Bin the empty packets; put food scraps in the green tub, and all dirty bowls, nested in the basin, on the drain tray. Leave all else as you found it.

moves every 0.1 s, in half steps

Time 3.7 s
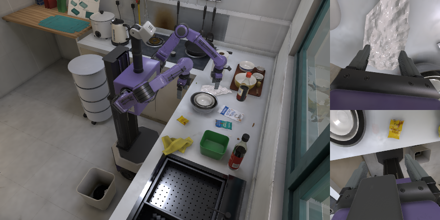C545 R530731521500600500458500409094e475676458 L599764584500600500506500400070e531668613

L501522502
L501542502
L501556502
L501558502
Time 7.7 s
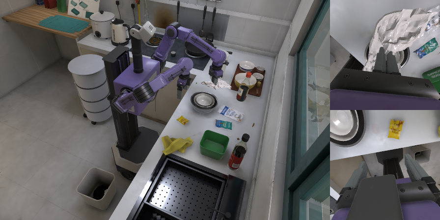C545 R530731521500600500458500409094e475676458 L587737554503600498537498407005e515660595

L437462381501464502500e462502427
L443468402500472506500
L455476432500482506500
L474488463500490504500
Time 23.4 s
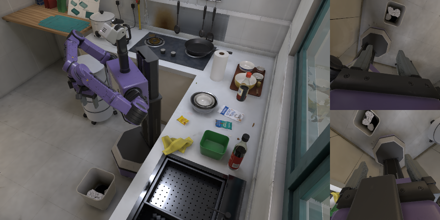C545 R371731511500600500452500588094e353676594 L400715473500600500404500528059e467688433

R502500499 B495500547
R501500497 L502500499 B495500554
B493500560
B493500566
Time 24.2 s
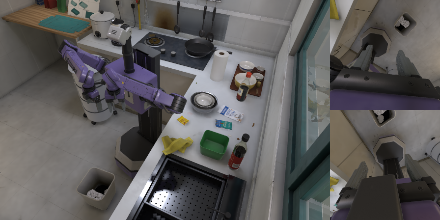C545 R396731490500600500424500565094e351676560 L437715465500600500400500492059e515688452

B491499585
B490499586
L501500502498500501500 B491499586
B491499585
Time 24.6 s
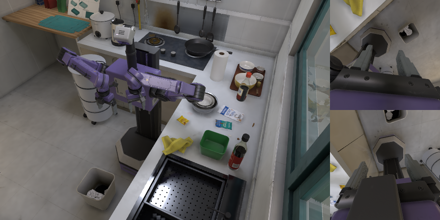C545 R421731481500600500409500542094e356676538 L467715468500600500406500465059e542688474

R500500500 B491499583
B491499580
B492499576
B493499572
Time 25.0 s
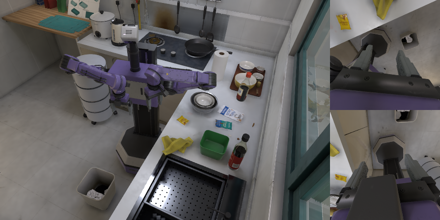C545 R442731479500600500402500520094e366676519 L489715477500600500417500444059e562688500

L498500501 B493499566
B494499561
B494499554
B495500546
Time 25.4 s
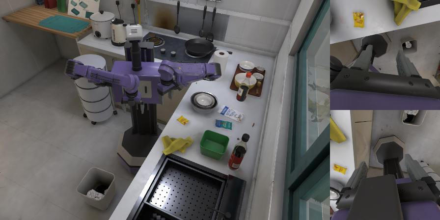C545 R458731480500600500400500503094e376676506 L505715486500600500428500431059e573688523

R498500501 B496500538
L497500499 B497500530
R497500499 B498500522
B499500513
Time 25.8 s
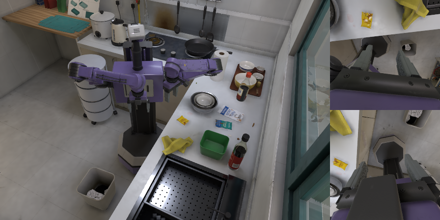C545 R464731482500600500400500495094e382676501 L511715492500600500434500425059e576688536

R497500499 L497498499 B500500507
R497500499 B500500507
B500500514
B500500524
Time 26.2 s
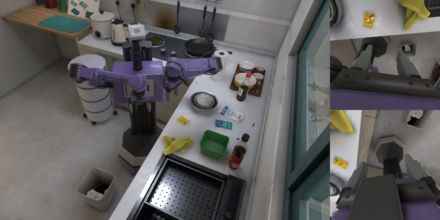C545 R466732482500600500400500493094e384676499 L512715493500600500435500424059e577688539

B500500535
R503500501 L503500501 B500500543
L503500501 B500500551
B500500558
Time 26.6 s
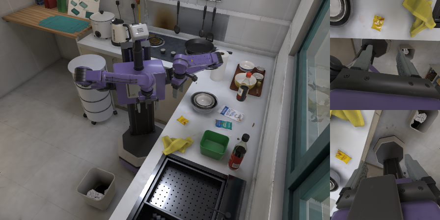C545 R479732484500600500402500479094e393676491 L523715501500600500447500416059e580688553

L501500502 B500500566
B500500571
R503500501 L501500502 B500500576
B500500580
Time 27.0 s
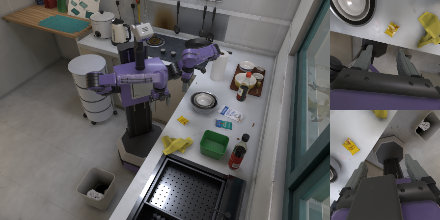C545 R497732491500600500409500459094e411676480 L536715517500600500465500406059e581688579

B500500583
B500500584
B500500585
B500500585
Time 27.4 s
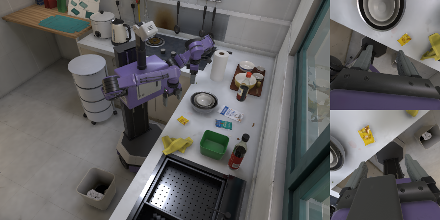C545 R513732501500600500420500440094e434676472 L546715536500600500486500401059e575688609

R498498501 B500500583
B500500580
B500500576
B500500572
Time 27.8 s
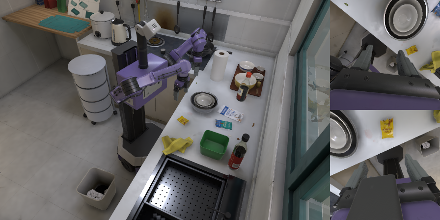C545 R529731519500600500438500421094e458676469 L552715560500600500512500401059e563688636

B500500566
B500500559
B500500551
B500500543
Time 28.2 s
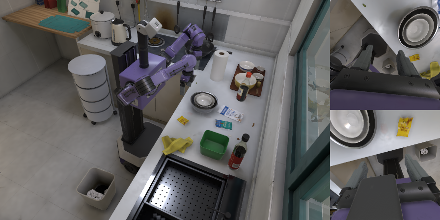C545 R536731530500600500451500413094e476676471 L553715575500600500527500404059e550688654

R499500498 L499500498 B500499535
B500499525
B501499516
R499500496 L499500496
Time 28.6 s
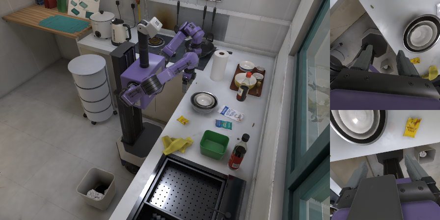C545 R539731537500600500458500409094e484676473 L552715583500600500535500406059e543688661

hold
R499500498
hold
hold
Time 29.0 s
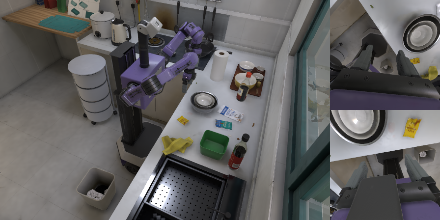C545 R539731536500600500458500409094e484676473 L552715582500600500535500406059e543688661

hold
hold
R496516484500504500500 B500500500
R494534468500510500491
R490560444500518500500
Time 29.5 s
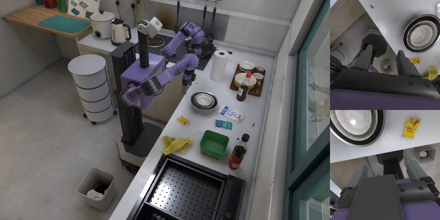C545 R539733535500600500457500410092e483677471 L552715582500600500535500406059e543688661

R487578425500524500487
R483590414500526500500
R483594410500528500500
R482592412500528500500
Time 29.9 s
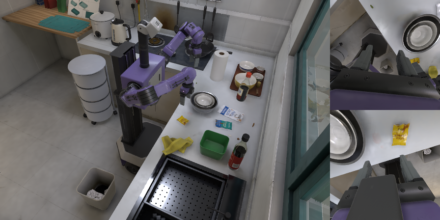C545 R536747521500600500444500417072e478684459 L552715582500600500535500406059e543688661

R484588416500526500500
R486570432500522500500
R491552450500516500497
R494528474498508501497
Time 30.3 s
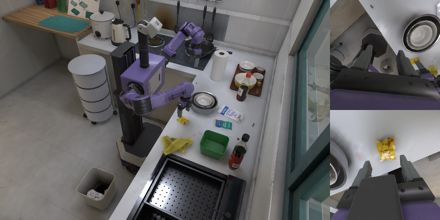C545 R533763506500600501431501428071e473691451 L552715582500600500535500406059e543688661

R498510490
hold
hold
hold
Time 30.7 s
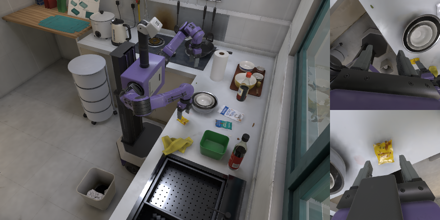C545 R533765505500600500430500429069e472691450 L552715582500600500535500406059e543688661

hold
R500500500
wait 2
R503520497
R505540496
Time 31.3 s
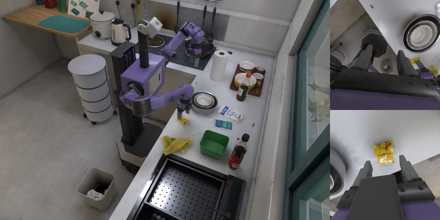C545 R533766505500600500430500429069e473692450 L552715582500600500535500406059e543688661

R507554495
R505554496
R502548499
R500540500
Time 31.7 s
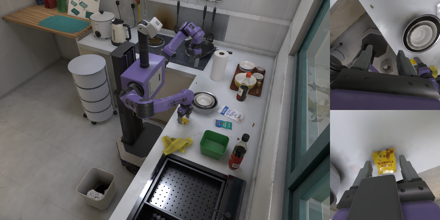C545 R534775504499600500430499429069e476695450 L552715582500600500535500406059e543688661

R500524500
R500510500501500497460
R500506500500500500460
R499506503500500500461
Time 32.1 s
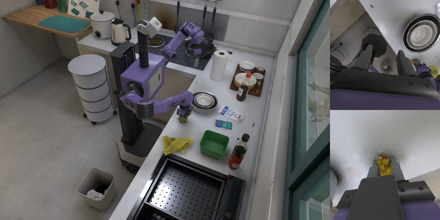C545 R534778504500600500430500429017e476696449 L552715582500600500535500406059e543688661

hold
hold
hold
R498506501500500500497
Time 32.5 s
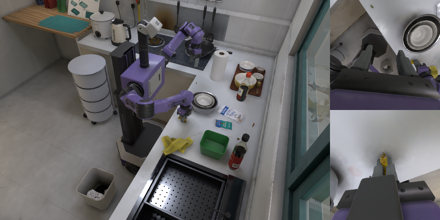C545 R534778504500600500430500429011e477696449 L552715582500600500535500406059e543688661

hold
R501502502
R500486500
R500462500
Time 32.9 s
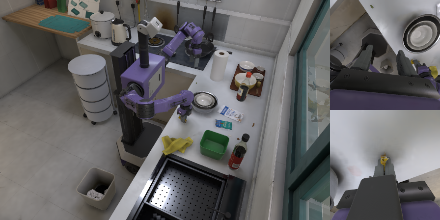C545 R534777504500600500430500429007e477696450 L552715582500600500535500406059e543688661

R500434500
R500420500
R502424499
R502440499
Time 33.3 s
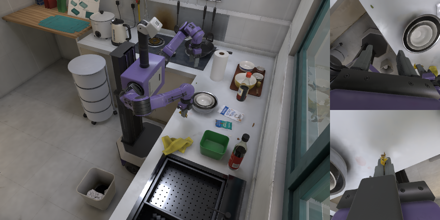C545 R534763504500600500430500429006e472691450 L552715582500600500535500406059e543688661

R502464499
hold
hold
hold
R507478512510506498500
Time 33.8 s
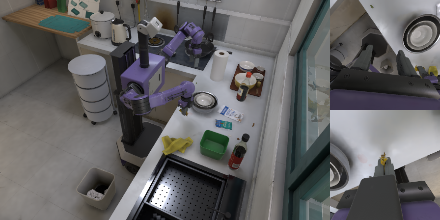C545 R534760504500600500430500429006e471690451 L552715582500600500535500406059e543688661

R517448526521512498500
R530406544536522494500
R541376555551530493500
R545354559562536493500
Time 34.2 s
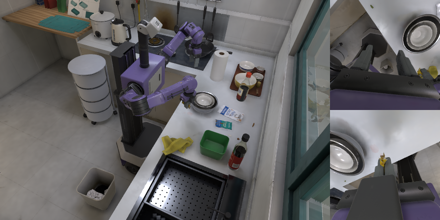C545 R539745511504598519422515439006e470690450 L552715582500600500535500406059e543688661

R545348558569540494500
R537356550571542495500
R532368541573540499500
R520388529575538504500
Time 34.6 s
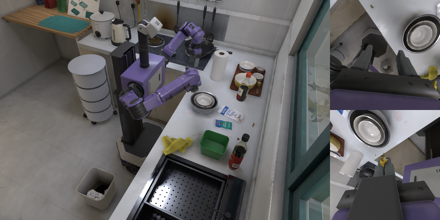C545 R546719521517581556411537472006e468694447 L552715582500600500535500406059e543688661

R509408516575534511500
R493436505576532517500e455554464
R476462494574528524500
R454498482572522534500
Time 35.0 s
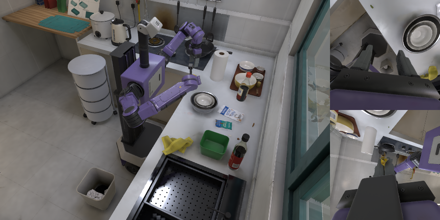C545 R547706523525554580406535505006e461703441 L552715582500600500535500406059e543688661

R432530471568518542500
R406568460559512550500
R384598454549506553500
R371620453534500553500
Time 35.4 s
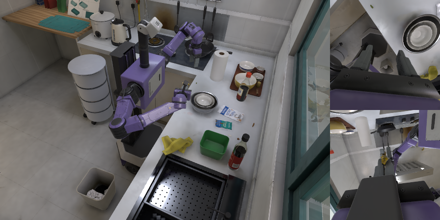C545 R531715515524522595403497525006e440719436 L552715582500600500535500406059e543688661

R366630455522498549500
R366634457510496546500
R365636459502494542500
R366638461495494541500
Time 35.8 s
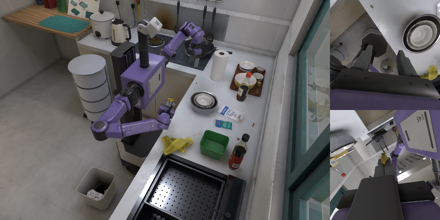C545 R509736508519517597408470523006e413730443 L552715582500600500535500406059e543688661

R364640462490494539500
R363642460484494536500e408490571
R363642460480494536500e426476568
R363642460477494535500e443458557
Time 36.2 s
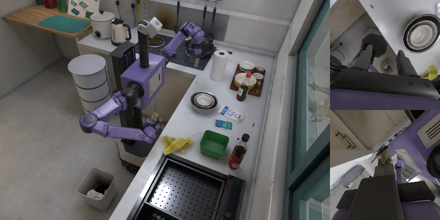C545 R482765500512527596418448525006e395730457 L552715582500600500535500406059e543688661

R363642460474494532500
R361642459471494531500
R361644459469496530500
R361644459469496530500
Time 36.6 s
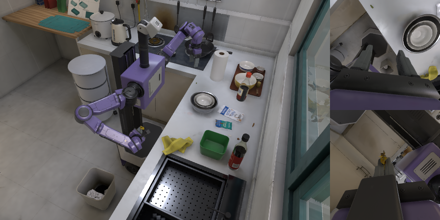C545 R460787494505541591427439531006e388722465 L552715582500600500535500406059e543688661

R362644456466498529500e499472507
R362644456464498528500
R361644454464498528500
R364646456463498526500
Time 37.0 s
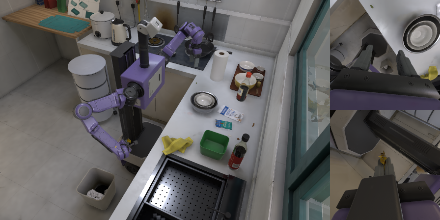C545 R433816485496560580440435546006e388719466 L552715582500600500535500406059e543688661

R365646453461500526500
R365646453458502525500
R367646452458502525500
R369646451460502523500
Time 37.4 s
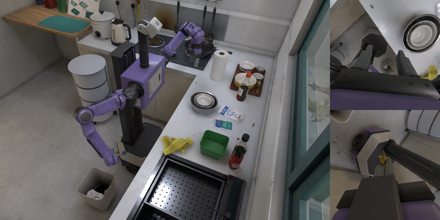C545 R408843477486576564451439562006e389725464 L552715582500600500535500406059e543688661

R371646448458502523500
R373646447458502523500
R375644447457504522500
R381642446459504521500
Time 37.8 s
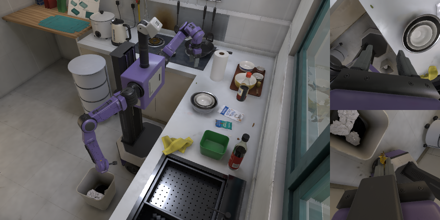C545 R385870468476587544461450577006e390742464 L552715582500600500535500406059e543688661

R393640453463504519500
R421630463470502516500
R448614478481500512500
R473594487488498507500
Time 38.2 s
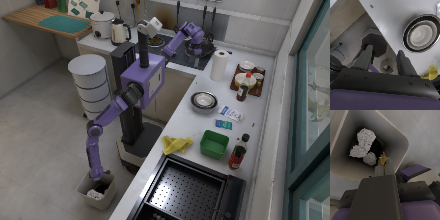C545 R370892462469590529468461586006e395766475 L552715582500600500535500406059e543688661

R489576494
R497546497
hold
hold
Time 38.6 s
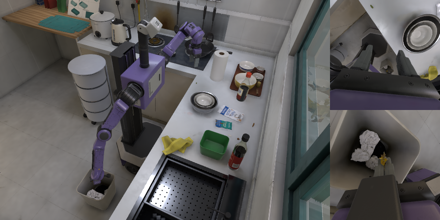C545 R368904461467591526468464587006e405779479 L552715582500600500535500406059e543688661

R500500500
hold
hold
hold
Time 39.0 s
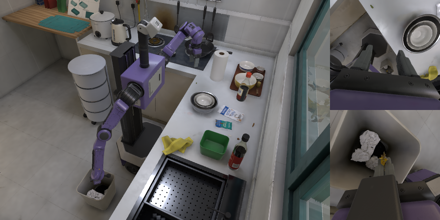C545 R368905461466591525468464587006e405779479 L552715582500600500535500406059e543688661

R500500500500500500540
R500500500500500500540
R500500500500500500539
hold
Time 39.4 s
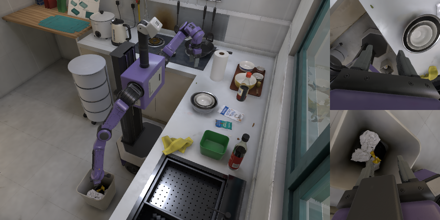C545 R368905460466591525468464587059e405779479 L552715582500600500535500406059e543688661

hold
hold
hold
hold
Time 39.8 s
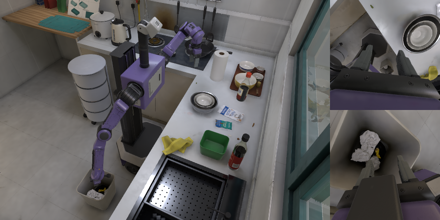C545 R368905460466591525468464587059e405779479 L552715582500600500535500406059e543688661

hold
hold
hold
R499474496
R498444490501502502500
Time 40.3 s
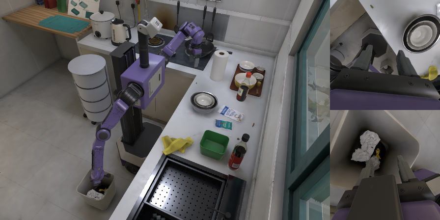C545 R367902460466591525468464587059e403778479 L552715582500600500535500406059e543688661

R496408467498506505500
R498386441494512511500
R497374402490520517500
R500372375487524522500
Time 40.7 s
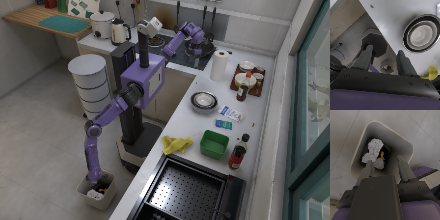C545 R366882448461589524478466591059e393758468 L552715582500600500535500406059e543688661

R504370360486528523500
R513368359484528524500e532412429
R525364363480526521500e534408439
R536364369480524519500e531414453
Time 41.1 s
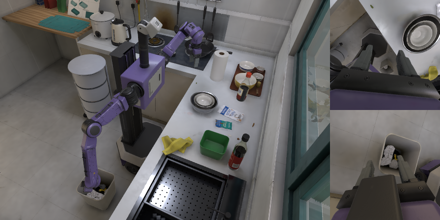C545 R369857422453586521499475597059e398741455 L552715582500600500535500406059e543688661

R547366380479520513500e512426476
R554370388480518508500
R565366394475518503500
R575362397474518500503
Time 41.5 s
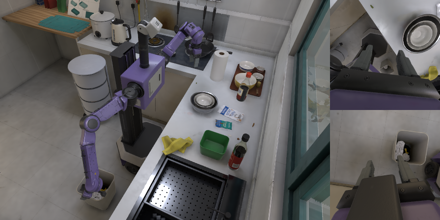C545 R380833402452586515511489599061e399729453 L552715582500600500535500406059e543688661

R589358404472516494500
R600358410470514489500
R613360422467512481500
R624362433464512474500
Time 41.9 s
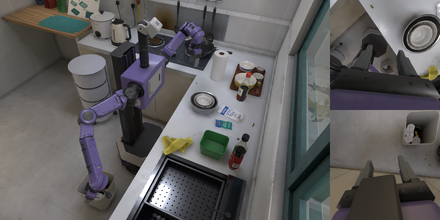C545 R398808386460592502520507598062e395722456 L552715582500600500535500406059e543688661

R636366448463510467500
R646370456465510462503
R656376470466508458500e488498513
R663380482466506453500
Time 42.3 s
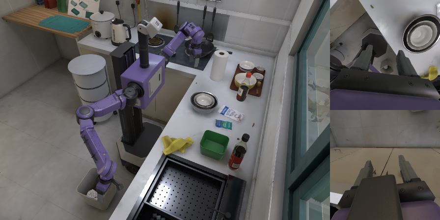C545 R425784379483597482529522593065e392720460 L552715582500600500535500406059e543688661

R669386497465504450500
R673392508466502447500
R676398520470500445500
R679404532472498447503
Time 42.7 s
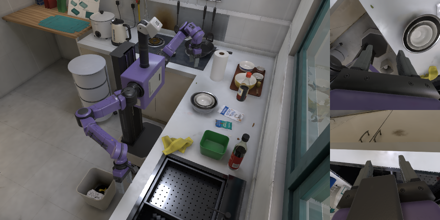C545 R457765381513592463539530587065e391725461 L552715582500600500535500406059e543688661

R681412544475496448500e513528484
R681418554477494449500e520522479
R679426566481492452500
R679434577482490455500
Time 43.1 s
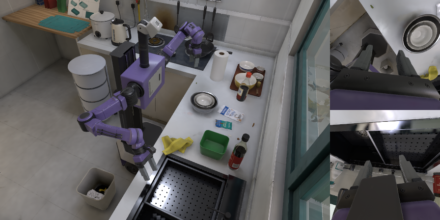C545 R489751391541577452545529584068e395729457 L552715582500600500535500406059e543688661

R677444586486490460500
R673450594490490465500
R668460603493488471500
R666468608495486476500
